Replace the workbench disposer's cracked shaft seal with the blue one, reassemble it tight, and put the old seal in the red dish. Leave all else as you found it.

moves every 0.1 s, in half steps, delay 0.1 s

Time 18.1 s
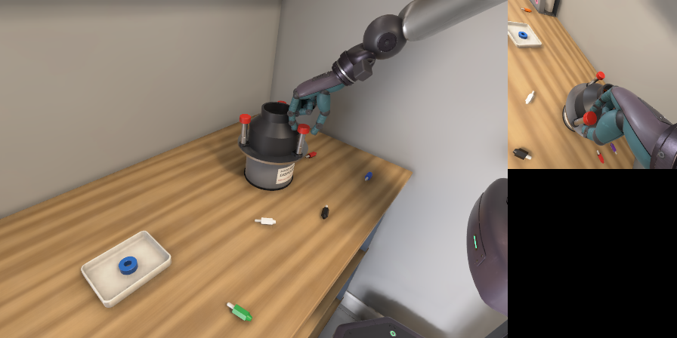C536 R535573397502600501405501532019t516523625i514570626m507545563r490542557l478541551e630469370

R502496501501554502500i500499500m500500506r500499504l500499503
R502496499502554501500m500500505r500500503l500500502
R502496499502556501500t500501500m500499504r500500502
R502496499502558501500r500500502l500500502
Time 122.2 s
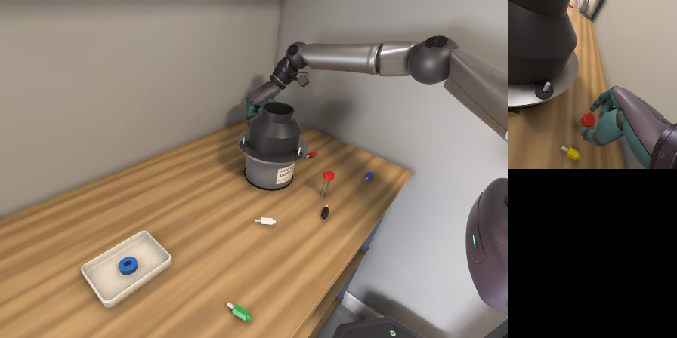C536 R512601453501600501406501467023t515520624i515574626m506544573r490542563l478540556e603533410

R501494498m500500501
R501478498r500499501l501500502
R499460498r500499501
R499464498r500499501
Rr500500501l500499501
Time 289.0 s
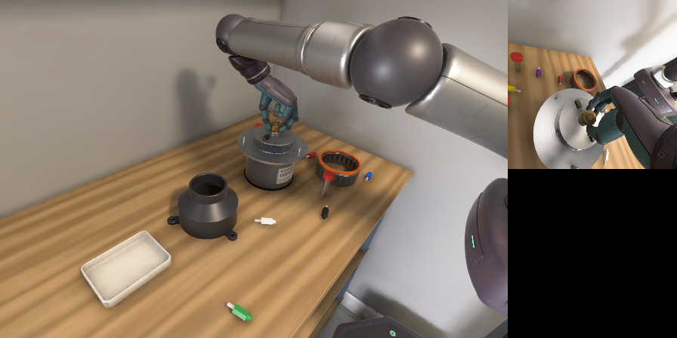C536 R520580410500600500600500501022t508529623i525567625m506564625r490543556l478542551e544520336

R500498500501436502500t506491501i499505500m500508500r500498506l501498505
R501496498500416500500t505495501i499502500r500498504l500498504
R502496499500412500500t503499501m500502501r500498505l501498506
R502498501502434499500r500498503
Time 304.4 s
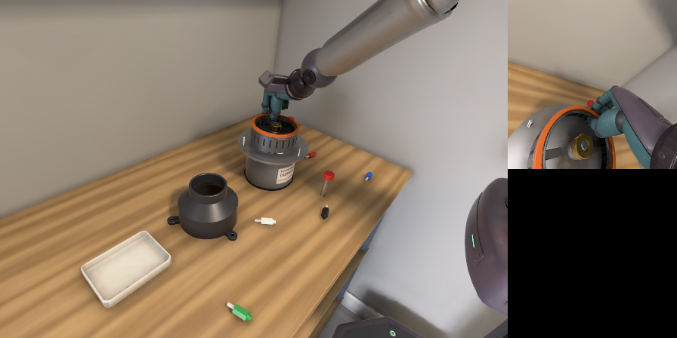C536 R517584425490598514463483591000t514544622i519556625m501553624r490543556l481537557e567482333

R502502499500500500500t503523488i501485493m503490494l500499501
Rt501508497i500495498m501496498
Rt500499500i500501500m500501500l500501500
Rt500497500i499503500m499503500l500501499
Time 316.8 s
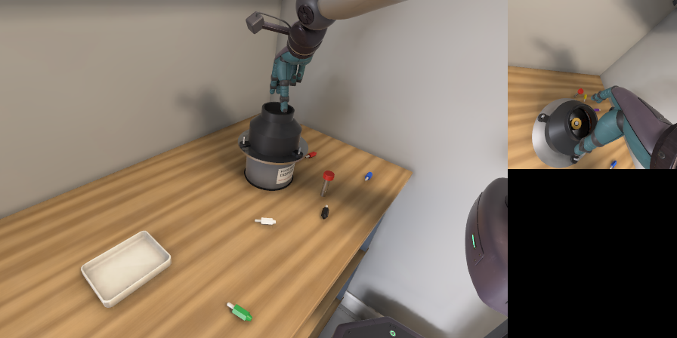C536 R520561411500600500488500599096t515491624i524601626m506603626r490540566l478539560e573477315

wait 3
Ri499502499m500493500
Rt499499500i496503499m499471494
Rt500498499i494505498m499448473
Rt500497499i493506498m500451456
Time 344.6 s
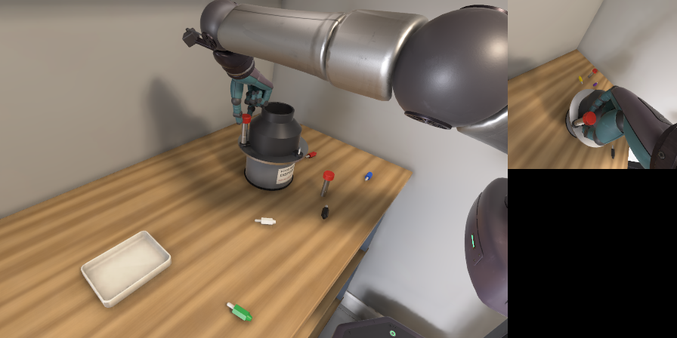C536 R500572405499600499546501589019t515524624i516570625m507545563r490543556l478542551e547513311

R504500501502376499500i499500500m500499506
R506500500502378499500i499501500r500498507l501498506
R504500501501386502500m499500506r500500504l501499503
R504498499501394502500m499500505r500501503l501498504
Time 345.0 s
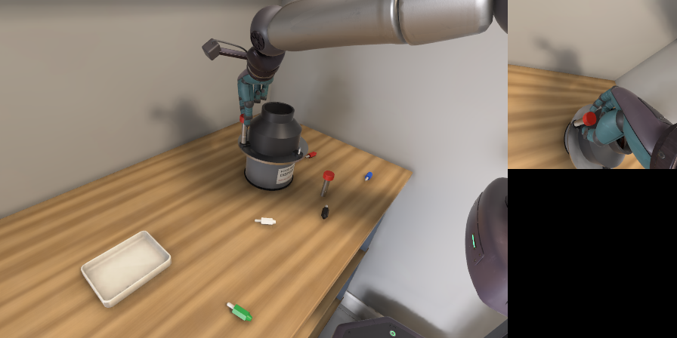C536 R500573405501600499472501596020t515522624i515570625m507544568r490542560l478541554e559492312

R502496499501400502500m500500502r500500502l501499503
R499494498501404504500m500500502e595440651
R500492500501406504500m500500502l500500502
R500490500501400504500r500499501
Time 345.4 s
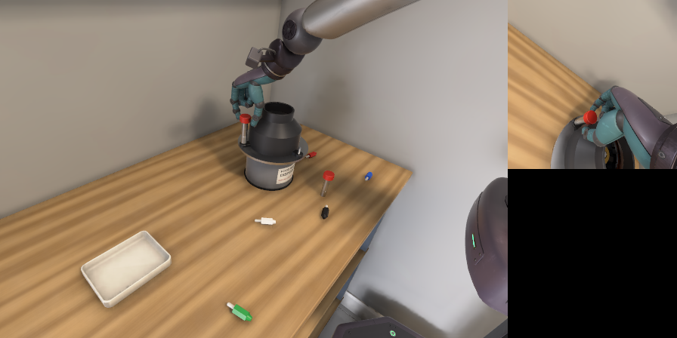C536 R501574405501600499421502561021t515522624i515572625m506544572r490541564l479539558e576475337

R500490500501388502500r500499501
R501492502499380502500m500500501
R501494502497376503500r500500501
R502496501497376503500r500500501
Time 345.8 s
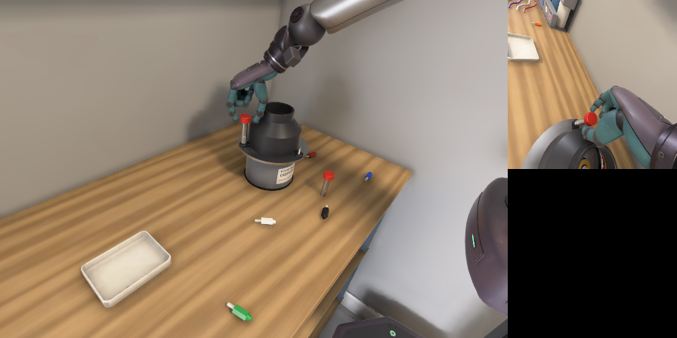C536 R500573404502600501400502499021t515522624i515572625m506544574r490540565l479539559e586475360

R502496501497376503500e468582585
R504496501498378501500
R504498501498378501500
R504500501498378501500
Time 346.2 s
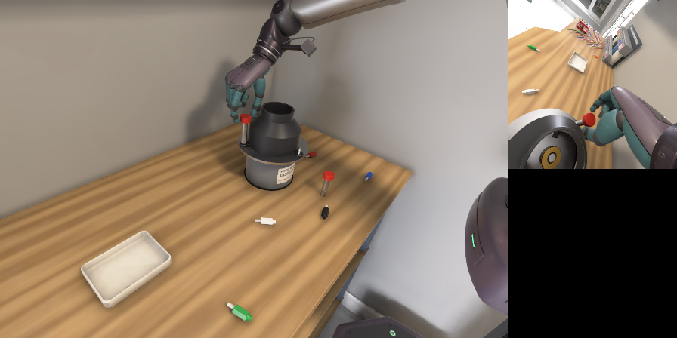C536 R500572405500600501428500430021t515522624i515572625m506543574r490540566l479539560e582488376

R504500501498380499500
R504498501499412498500
R504498499499452498500
hold
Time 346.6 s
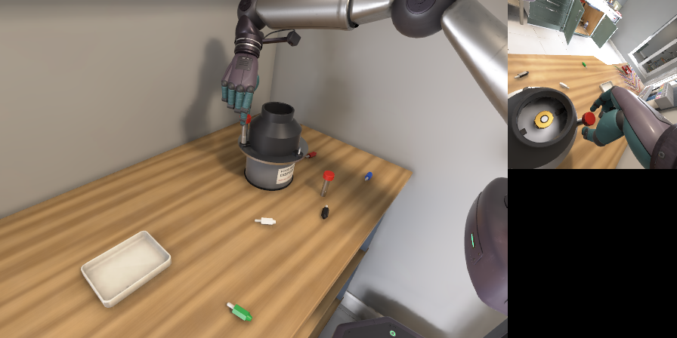C536 R500572405499600500490500400021t515522624i515572625m506543574r490540566l479539560e570508382

hold
hold
Rt500503500i500497500
R502500499500502500500t500512500i500489500
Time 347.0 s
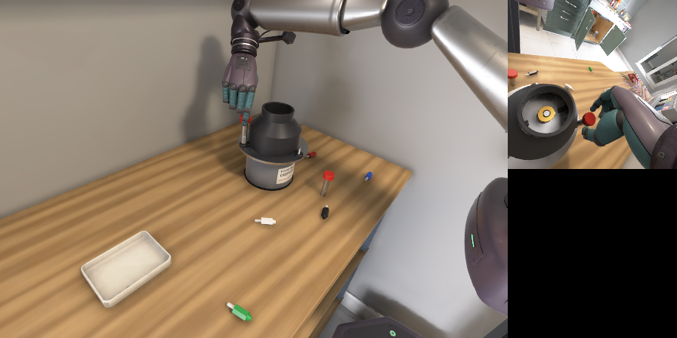C536 R500572405500600500497500400021t515522624i515572625m506543574r490540566l479539560e568511382

R504498499500504500500i500489500
R504498501500506500500t500502500i500498500
R504498499500514500500t501505498i501496498m500500499r500500499l500500499
R502500499500528500500t502512496i502489496m500500497r500500497l501500497
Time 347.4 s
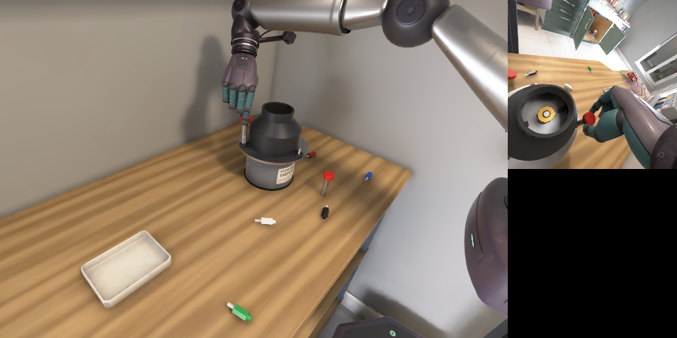C536 R500572405500600500495500400012t514528625i515566626m506543574r490540566l479539560e569510382

R502498499500564500500t502516495i502486495
R504498499501600502500m500500497r500500497e565396481
R504496499501624502500t502517495i502485495m500500497r500500497l501501497
R504496499501632502500i502485496m500500497
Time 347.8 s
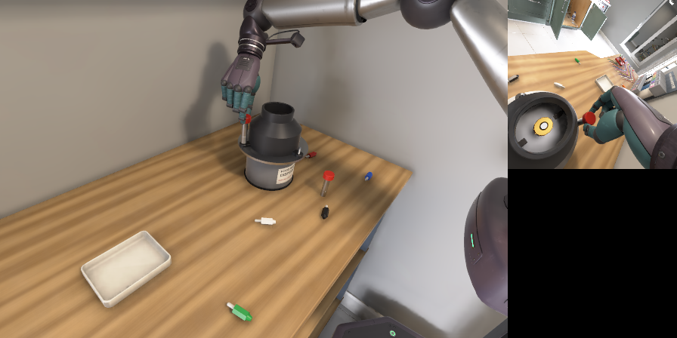C536 R500573405500600500462500407011t515529624i516565625m506544571r490540563l479539557e576499381

R502496499501634502500m500500497r500500497
R502498499501634502500m500500497r500500497l500500498
R504498499500634500500e515428397
R504498499500630500500m500500497r500501497l500500498
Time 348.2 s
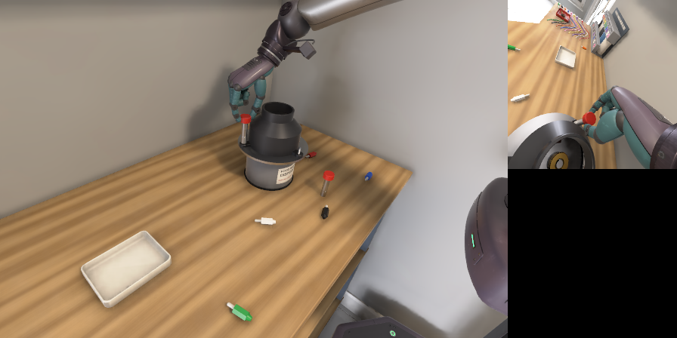C536 R500573405500600500407500464011t514529624i515565625m506544568r490540560l479540554e586481370

R503498497502618499500
R501498498502606501500t504516496m500500497l500501499
R502500499502596499500
R502500499502592499500t504515496m500501498r499501499l500501499
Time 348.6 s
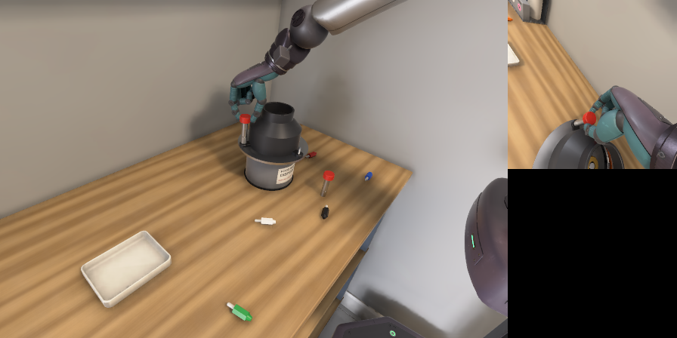C536 R500573405500600499408500538010t514530624i515565625m506544564r490541557l479540552e583473350

R501500498502592499500e403558339
R501498498502596499500
R499498498501606498500
R499496498503616497500
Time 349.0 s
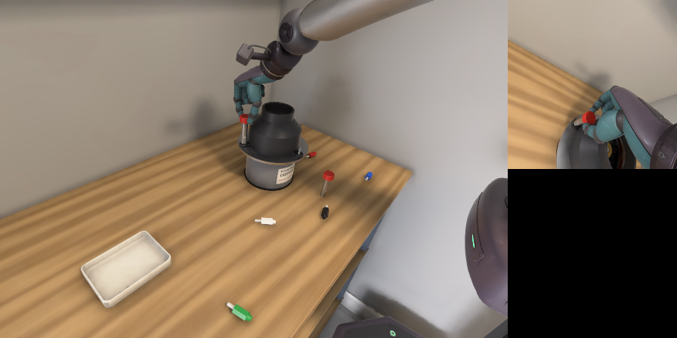C536 R501573405499600499444501583011t516529624i515565625m506545563r490542556l478541551e569480324

R498496499503626497500
R499496498503632497500
R499496498501634498500
R499498498501634498500
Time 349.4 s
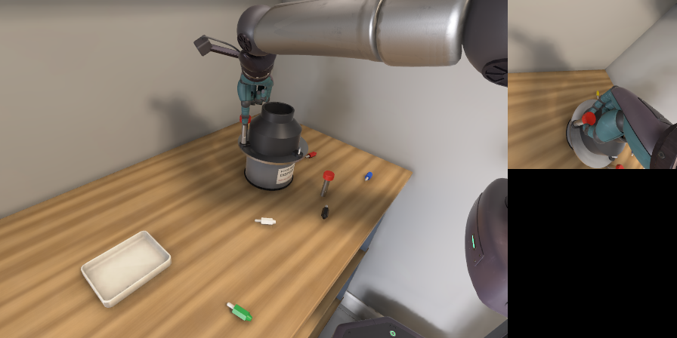C536 R500573405499600499515501599011t515529624i515565625m506545562r490542556l478541551e552505308

R499498498499634498500
R502498499499622498500
R504498499499582496500
R503498497499540496500
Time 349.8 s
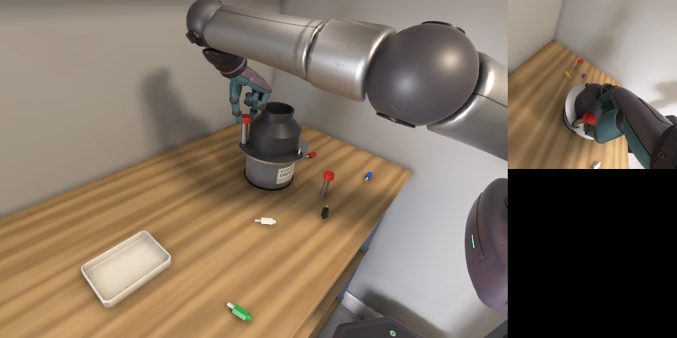C536 R500573405498600501582501557011t514529624i515565625m506545562r490542556l478541551e543520325

R503498497
hold
hold
R502498499500494500500t502511497i502489497r500501500l500501500e498506494
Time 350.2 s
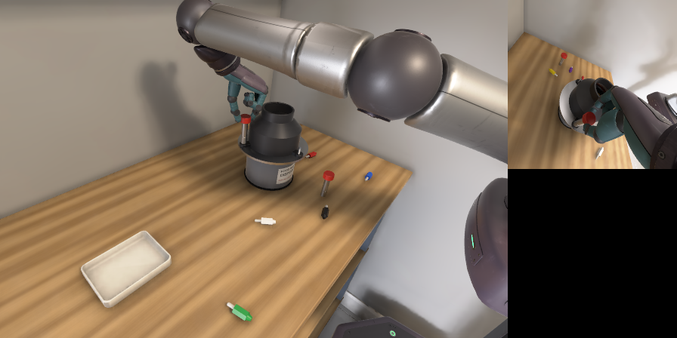C536 R500573405500600501591500541011t515529624i515565625m506545562r490542556l478541551e543523332

R502498499500482500500t500503499i500497499l500501500e498502478
R502498499500448500500t500499500i500501500r500499500l500499500
R502496499500412500500t500497500i500503500r500499500l500499500
R502496499500386500500t500494500i501505500m500500501e526448378
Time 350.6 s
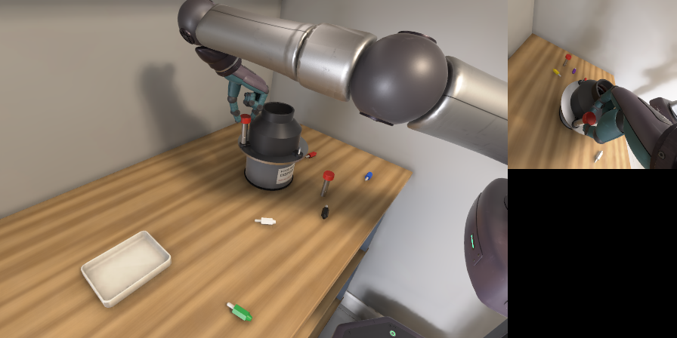C536 R500573405500600500586500552013t515528624i515566625m506545562r490542556l478542551e543522328

R504496499500378500500t499494500i500505500m500499505r500498503l500500503
R504498499502376499500t500496500m500498507r500499506l501499503
R504500499502376499500i500501500m500499509r500500505l501499506
R504500499502376499500r500500503l501500504
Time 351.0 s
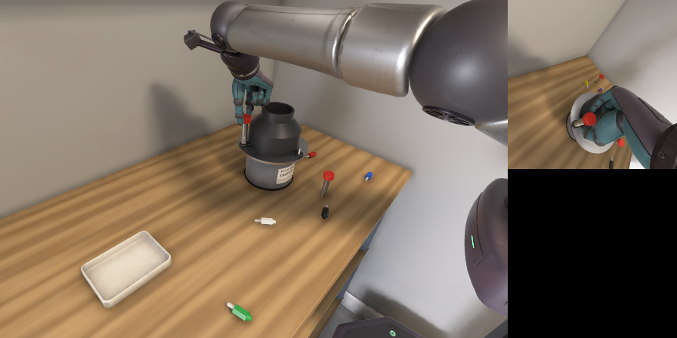C536 R500572405500600499530501595020t515522624i515572625m506543567r490540559l478540553e549510309

R504500501500378500500m500501504r500500502l500500503
R504500501501384502500r500500502l500500502
R504500499501392502500m500500502r500500502
R501496498501400504500r500500502
